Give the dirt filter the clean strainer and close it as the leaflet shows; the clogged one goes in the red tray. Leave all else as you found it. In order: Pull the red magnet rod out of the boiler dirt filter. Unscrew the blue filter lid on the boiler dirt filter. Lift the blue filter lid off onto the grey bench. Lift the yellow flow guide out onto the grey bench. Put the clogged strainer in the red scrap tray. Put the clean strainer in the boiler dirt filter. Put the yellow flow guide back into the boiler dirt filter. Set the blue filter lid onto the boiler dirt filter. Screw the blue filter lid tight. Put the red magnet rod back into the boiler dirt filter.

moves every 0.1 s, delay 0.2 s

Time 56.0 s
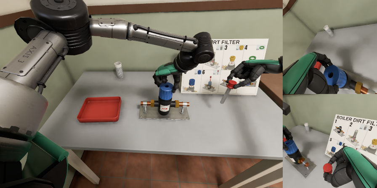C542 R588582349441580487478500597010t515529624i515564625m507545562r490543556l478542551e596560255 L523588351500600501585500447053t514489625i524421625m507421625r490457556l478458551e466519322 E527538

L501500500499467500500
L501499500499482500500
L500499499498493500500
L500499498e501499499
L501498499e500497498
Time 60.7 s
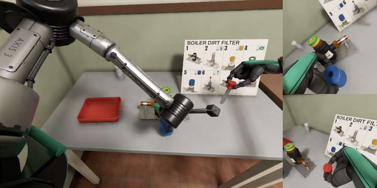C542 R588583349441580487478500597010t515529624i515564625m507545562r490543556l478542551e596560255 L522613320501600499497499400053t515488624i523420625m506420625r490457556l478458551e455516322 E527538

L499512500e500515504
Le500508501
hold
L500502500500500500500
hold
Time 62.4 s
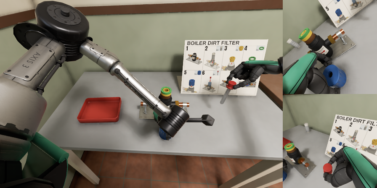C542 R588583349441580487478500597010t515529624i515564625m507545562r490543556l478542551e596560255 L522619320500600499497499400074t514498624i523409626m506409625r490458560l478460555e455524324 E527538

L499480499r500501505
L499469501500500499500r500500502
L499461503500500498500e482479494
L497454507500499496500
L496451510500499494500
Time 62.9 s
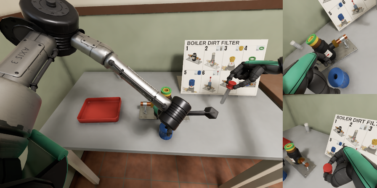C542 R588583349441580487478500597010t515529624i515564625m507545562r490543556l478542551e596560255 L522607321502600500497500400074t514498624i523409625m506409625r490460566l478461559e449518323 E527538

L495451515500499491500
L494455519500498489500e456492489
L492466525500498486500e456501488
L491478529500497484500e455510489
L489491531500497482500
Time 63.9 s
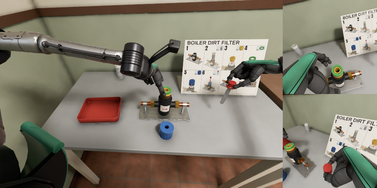C542 R588583349441580487478500597010t515529624i515564625m507545562r490543556l478542551e596560255 L516582346548588502505500400074t514498624i523409625m506409625r490460566l478461559e410524312 E527538

L498501507501499496500
hold
hold
hold
Li500499500
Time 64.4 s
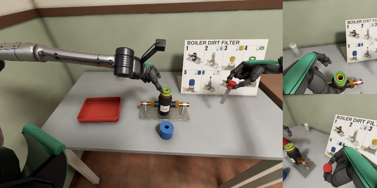C542 R588583349441580487478500597010t515529624i515564625m507545562r490543556l478542551e596560255 L515582350555584504507500400074t514498624i523409625m506409625r490460566l478461559e407527311 E527538

Lt500503500i498495500m499512498
L500499500t501508500i495490500m498532484
Lt501512499i493488499m499544461
Lt501511499i494491498m501533455
hold
hold
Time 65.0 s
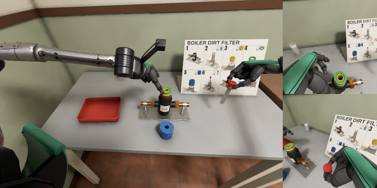C542 R588583349441580487478500597010t515529624i515564625m507545562r490543556l478542551e596560255 L515582350555584504507500400070t515510624i517396625m505453589r490460566l478461559e407527311 E527538

Lm500501495
hold
L502504500t499491502i499505502
L507511500t499485502i499511502
L511517500t500484501i500511501e513497509
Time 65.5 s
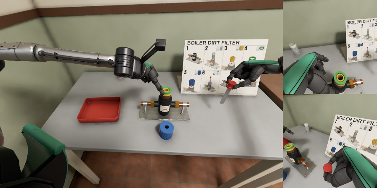C542 R588583349441580487478500597010t515529624i515564625m507545562r490543556l478542551e596560255 L516583350555584504507500400070t515511623i515395624m506457574r490460566l478461559e407527311 E527538

L513521500t500489500i500512500
L513520501t500492500i500511500
L512517501t500496500i500505501
L508511500t501488499i501511500m500500498r500500498l501499498
Lt500501500i500499500m501500500r500500501l501500500
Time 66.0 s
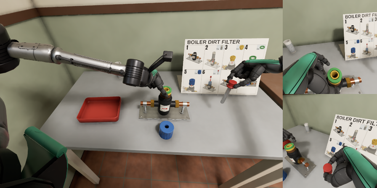C542 R588582349441580487478500597010t515529624i515564625m507545562r490543556l478542551e596560255 L522592350555584504507500400042t515492625i515413626m506457574r490460566l478461559e415527316 E527538

Lt500494500i500507500m500500499r500500499l501500499
L499500500t500504500i500498500m500500501r500500501l500500501
hold
L500500500t500498500i500502500
Lt500495500
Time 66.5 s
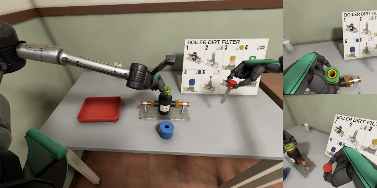C542 R588582349441580487478500597010t515529624i515564625m507545562r490543556l478542551e596560255 L523593350555584504507500400037t515489624i515417626m506457574r490459566l479461559e417527317 E527538

hold
Lt500496500i500505500
Lt500496500i500506500
Li500506499
Lt500496500i500507500
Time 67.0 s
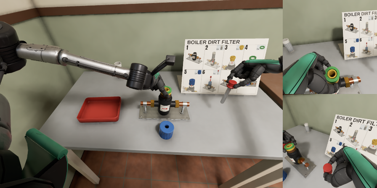C542 R588582349441580487478500597010t515529624i515564625m507545562r490543556l478542551e596560255 L523593350555584504507500400028t515483625i515423626m506457574r490459566l479461559e417527317 E527538

Lt500501500i500502500
Lt500496499i500506499m500500499
Lt500491499i501509498m500500497r500500497l500500498
Lt501487498i501512498l501500497
Li501510498m500500497r500500497
L500494500t501487498i501512498m500500497r500500497l501499497
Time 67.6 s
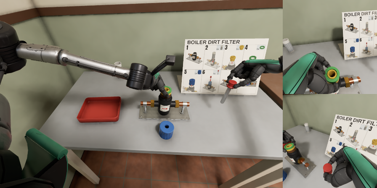C542 R588582349441580486478500597010t515529624i515564625m507545562r490543556l478542551e596560255 L523593350555584504507500400025t515482624i515427626m506457571r490459563l479461557e417527317 E527538

L500485500m500500497
L497475497499501500500m500500497r500500497l500500498
L493467493499503500500m500500497r500500497l500500498e484490489
L484475485500508499500
L472495475500514500500m500500497r500499497l500499498
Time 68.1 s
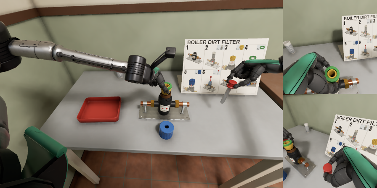C542 R588582349441580486478500597010t515529624i515564625m507545562r490543556l478542551e596560255 L521584349555584502505499400025t515482624i515427626m506456567r490460560l479460554e413525314 E527538

L465516469500516500500
L468526470500516499500
L472535473500515500500m500499498r500499499l500499499
L476542477500513500500
L478544480500511500500
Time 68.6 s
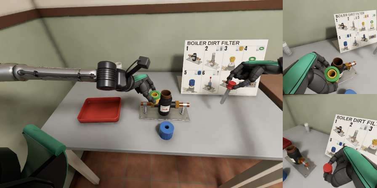C542 R588583349441580486478500597010t515529624i515564625m507545562r490543556l478542551e596560255 L506592335554583488479500402025t515482624i515427626m506456564r490459557l478459552e392538298 E527538

L479544481500510500500r499499499
L483542485500508500500
L489539491
L495532496500502501500
L499525498
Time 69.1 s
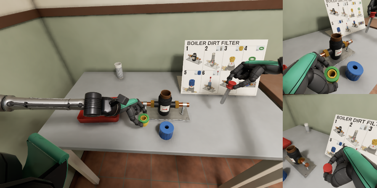C542 R588583349441580487478500597010t515529624i515564625m507545562r490543556l478542551e596560255 L497615326552583480464500407025t515482624i515427626m506455563r490457556l478458551e387544289 E527538

L500518500
L500512500e505502506
L500507500e503503502
L500503499
hold
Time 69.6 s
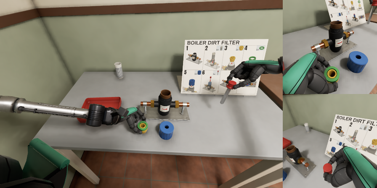C542 R588582349441580486478500597010t515529624i515564625m507545562r490543556l478542551e596560255 L497623325551583479463500407025t516482624i515427626m506455563r489457556l478458551e389544294 E527538

hold
Lt500491498i501509498
Lt500497500i500503500
Lt500501500i500499500
Lt500501500i500499500
Lt500502500i500498500
L500500500t500502500i500498500
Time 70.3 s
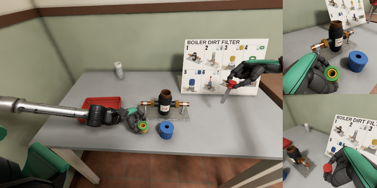C542 R588582349441580487478500597010t515529624i515564625m507545562r490543556l478542551e596560255 L497623325551583479463500407027t516483624i515425626m506455563r489457556l478458551e389544294 E527538

Lt500505500i500493500m500500502r500501501l500501501
Lt499508500i500491500m500501506r501503503l500500503
Lt499506500r500502506l500501504
Lm500500506r500501504l501503504
Lm500500506r500500503l501502504
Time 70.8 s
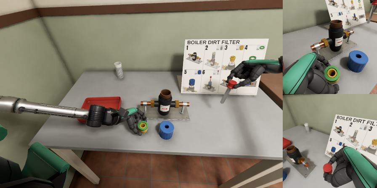C542 R588582349441580487478500597010t515529624i515564625m507545562r490543556l478542551e596560255 L497623325551583479463500407039t515490624i515417626m506456568r490460559l478459554e389544294 E527538

Lr500500502l501501504
L499498500m500500503r500500502
L494491502r500500502
L490481505r500500502
L490469509500498499500r500500502
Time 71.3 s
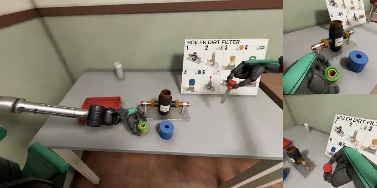C542 R588582349441580486478500597010t515529624i515564625m507545562r490543556l478542551e596560255 L495622326551584479463500407040t515491624i515416626m506456574r490460564l479461559e388544292 E527538

L495461513500495499500r500500502
L508457517500491500500
L521457522500488501500
L529460525499485500500
L532463526500484500500
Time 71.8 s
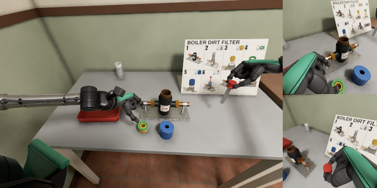C542 R588582349441580487478500597010t515529624i515564625m507545562r490543556l478542551e596560255 L497602334553583486475500403040t515491624i515416626m506456574r490460566l479461559e387543289 E527538

L533466526500483500500e532487541
L532470525500484500500
L525479520500487500500
L518486514501491500500
L509493507501495500500
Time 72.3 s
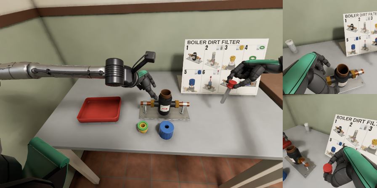C542 R588582349441580487478500597010t515529624i515564625m507545562r490543556l478542551e596560255 L513586347555583501503499400040t515491624i515416626m506456574r490460566l479461559e402537308 E527538

hold
hold
hold
hold
hold
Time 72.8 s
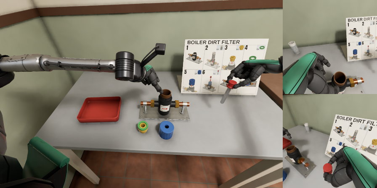C542 R588582349441580487478500597010t515529624i515564625m507545562r490543556l478542551e596560255 L515585350555583504507500400040t515491624i515416626m506456574r490460566l479461559e406536311 E527538

hold
L499501500
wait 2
L500499500
hold
L503503500
L508510500
L512516501
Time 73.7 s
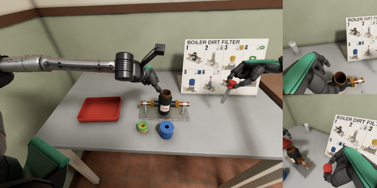C542 R588582349441580487478500597010t515529624i515564625m507545562r490543556l478542551e596560255 L515585350555583504507500400040t515491624i515416626m506456574r490460566l479461559e406536311 E527538

L514520501
L513519501
L511517501
L507511500
L503505500
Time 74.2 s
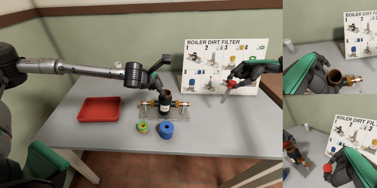C542 R588582349441580486478500597010t515529624i515564625m507545562r490543556l478542551e596560255 L522595350555583503507500400040t515491624i515416626m506456574r490460566l479461559e413538316 E527538

Le502496501
hold
hold
hold
Lt500495500i500504500
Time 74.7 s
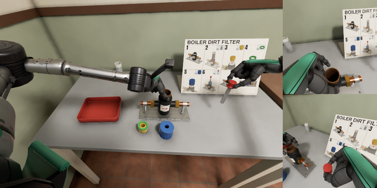C542 R588582349441580486478500597010t515529624i515564625m507545562r490543556l478542551e596560255 L523596350555583504507500400040t515491624i515416626m506456574r490460566l479461559e414538317 E527538

hold
Li500504500
Lt500496500i500505500
Li500505500
Lt500497500i500505500
Lt500496500i500506500
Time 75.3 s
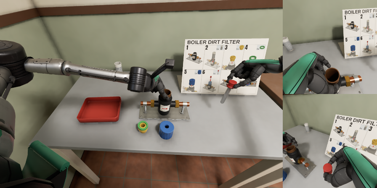C542 R588582349441580487478500597010t515529624i515564625m507545562r490543556l478542551e596560255 L523596350555583504507500400031t515485624i515421626m506456574r490460566l479461559e414538317 E527538

Lt500496500i500506500
Lt500501500i500506500
Lt500497500i500504499
Lt501491499i501508498m500500498r500499498l500500498
Lt501486498i501510498m500500497r500500497l501500497
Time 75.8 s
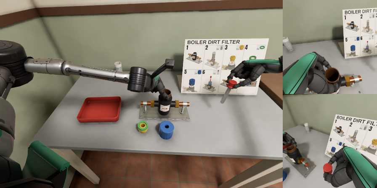C542 R588582349441580487478500597010t515529624i515564625m507545562r490543556l478542551e596560255 L523596350555583504507500400028t515485625i515427626m506456574r490460566l479461559e414538317 E527538

L500493499i501510498m500500497
L500483499t501486498i501512498m500500497r500500497l501499497
L500471500t501487498m500500497r500500497
L500460500m500500497l500500498
L500454499t501488498m500500497r500500497l500500498
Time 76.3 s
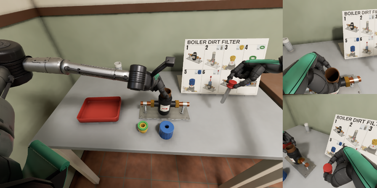C542 R588582349441580486478500597010t515529624i515564625m507545562r490543556l478542551e596560255 L523592350555583504507500400025t515482624i515427626m506456570r490460562l479460555e414536316 E527538

L500452499e498483497
L494457499499498500500m500500497r500499497l500499498e495486496
L481467500499495500500e487492490
L466484500500492500500m500500497r500499498l500499498e476501483
L454499501500489500500e468508477
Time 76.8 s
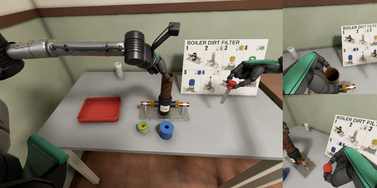C542 R588583349441580487478500597010t515529624i515564625m507545562r490543556l478542551e596560255 L521570351555583505509499400025t515482624i515427626m506456566r490459558l479460553e410530314 E527538

L447511500500487500500
L445514501500486500500m500499499r499499499l500499500
L445515500500486500500
L445515500500486501500
L445515500500486501500
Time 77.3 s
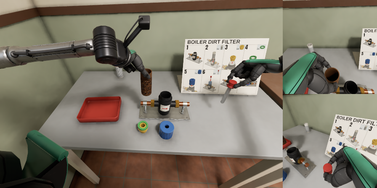C542 R588582349441580486478500597010t515529624i515564625m507545562r490543556l478542551e596560255 L496571351553583517531500405026t515482624i515427626m506456563r490458556l478459551e392537298 E527538

L445514501499486500500
L458511502499489500500
L479505501
hold
L501500501
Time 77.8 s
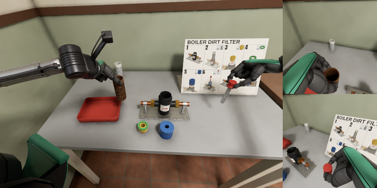C542 R588582349441580487478500597010t515529624i515564625m507545562r490543556l478542551e596560255 L470578353548583528551499414026t515482624i515427626m506455563r490458556l478458551e382543280 E527538

hold
hold
hold
L500499499
hold
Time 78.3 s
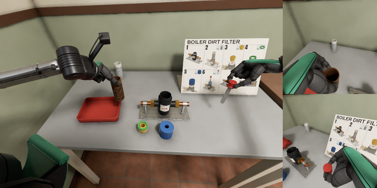C542 R588582349441580486478500597010t515529624i515564625m507545562r490543556l478542551e596560255 L470578353548584527551499414026t515482624i515427626m506455563r490458556l478458551e382543280 E527538

L501498500
hold
hold
hold
L492502499500502500500
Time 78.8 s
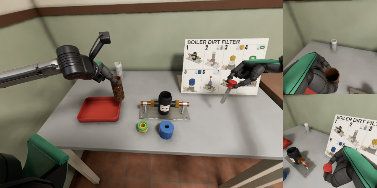C542 R588582349441580487478500597010t515529624i515564625m507545562r490543556l478542551e596560255 L470577353548584527551499414026t515482624i515427626m506455563r490458556l478458551e382543281 E527538

L484505500500505500500t500488498r500499499
L473509500501509500500e489512460
L465512501501512500500e490515452
L459514501500513499500e492512449
L457514502500514499500e496505456
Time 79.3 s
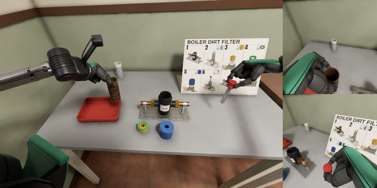C542 R588582349441580486478500597010t515529624i515564625m507545562r490543556l478542551e596560255 L462580353550584523543500410026t515482624i515427626m506455563r490457556l478458551e378547266 E527538

L460515502501513500500e498501465
L466515502501511500500e499501476
L478514501501507500500e500499487
L490514500e500499495
L497508500501501501500
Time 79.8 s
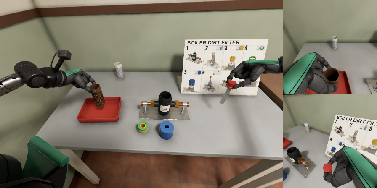C542 R588582349441580487478500597010t515529624i515564625m507545562r490543556l478542551e596560255 L442589354554583511521499402026t514482624i515427626m506455563r490457556l478458551e378549250 E527538

hold
L500499499500500500500
hold
hold
L501510501
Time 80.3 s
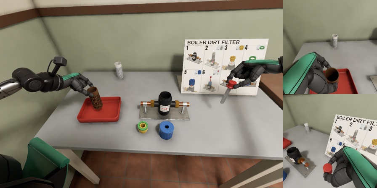C542 R588582349441580486478500597010t515529624i515564625m507545562r490543556l478542551e596560255 L441592354554583511520500402026t514482624i515427626m506455563r490457556l478458551e377549249 E527538

L502520501
L501523501499500500500
L500521500
L499516500
L500510499e499503501
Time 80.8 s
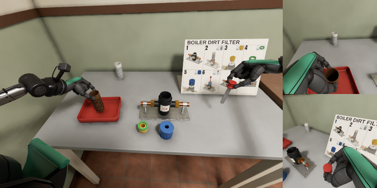C542 R588582349441580487478500597010t515529624i515564625m507545562r490543556l478542551e596560255 L442599354554583510520499402026t514482624i515427626m506455563r490457556l478458551e377548252 E527538

L500505499e499503499
Le501503499
hold
hold
Lt500491499i501510498
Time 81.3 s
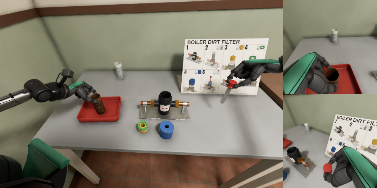C542 R588582349441580487478500597010t515529624i515564625m507545562r490543556l478542551e596560255 L441603354554583511520500402026t515482624i515427626m506455563r490457556l478458551e377549252 E527538

Lt500497500i500503500
Lt500501500i500499500
Lt500501500i500498500
Lt500502500i500498500
Lt500502500i500498500
Lt500505500i500493500m500500502r500501501l500501501
Lt500508500i500490500m500501506r500503503l500500503
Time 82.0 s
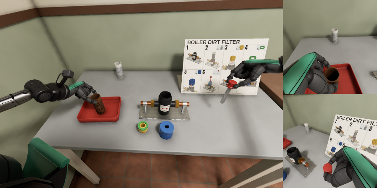C542 R588582349441580486478500597010t515529624i515564625m507545562r490543556l478542551e596560255 L441603354554583510520499402030t515485624i515425626m506455563r490457556l478458551e377549252 E527538

Lt500505500i500492500m500502507r500502506l500501504
Lm500501507r500501504l501503504
L499498500m500500506r500500503l501502505
L494491499r500500502
L489483499r500500502
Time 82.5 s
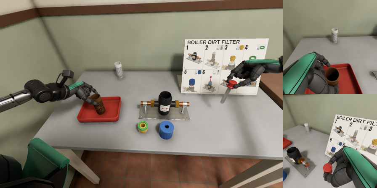C542 R588582349441580487478500597010t515529624i515564625m507545562r490543556l478542551e596560255 L441603354554583510520499402040t515491624i515415626m506457572r490460561l478461556e377549252 E527538

L487476507501499500500m500500501r500500502l500500502
L488474518501496499500r500500502
L495483534500493498500r500500502
Re500499500 L503494547501492497500r500500502l501500500e502501542
L507500553501491497500e506501549
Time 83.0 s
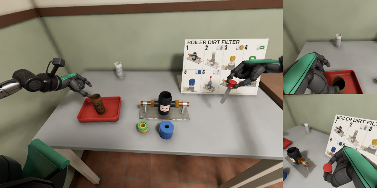C542 R588582349441580487478500597010t515529624i515564625m507545562r490543556l478542551e596560255 L436593362555583514525500403040t515491624i515415626m506457574r490460565l478461560e377547255 E527538

L508500553501490497500
L508499552502490497500
L508499552502490498500
L508499552502490498500
L508500553502490498500
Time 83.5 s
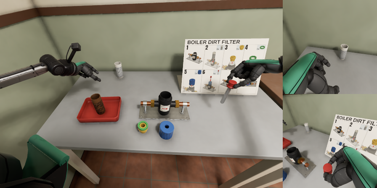C542 R588582349441580487478500597010t515529624i515564625m507545562r490543556l478542551e596560255 L440593390556579524540499409040t515491624i515415626m506457574r490460566l479461559e382544281 E527538

L508500553502489498500
L508499552502489498500
L508499550503490498500
L508499546503491498500e535491535
L506499536502493498500e531493528
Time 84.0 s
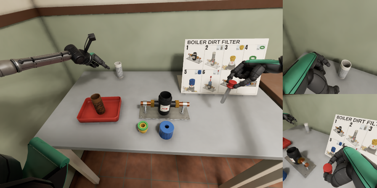C542 R588582349441580487478500597010t515529624i515564625m507545562r490543556l478542551e596560255 L445593418554576536556499417040t515491624i515415626m506457574r490460566l479461559e397539303 E527538

L503497525501495499500e522497517
L500500512
hold
L500499500501499500500
hold
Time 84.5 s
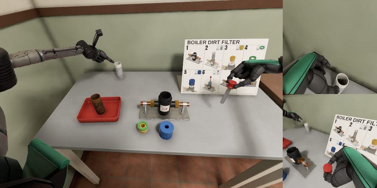C542 R588582349441580487478500597010t515529624i515564625m507545562r490543556l478542551e596560255 L447593429553574541561499421040t515491624i515415626m506457574r490460566l479461559e407538312 E527538

L500500500
L501501500
L506507503
L513514506
L517519509
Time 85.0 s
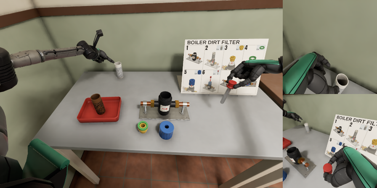C542 R588582349441580487478500597010t515529624i515564625m507545562r490543556l478542551e596560255 L448594430553574541562500422040t515491624i515415626m506457574r490460566l479461559e408538313 E527538

L518520510
L515519510500499501500
L511515508
L506508504
hold
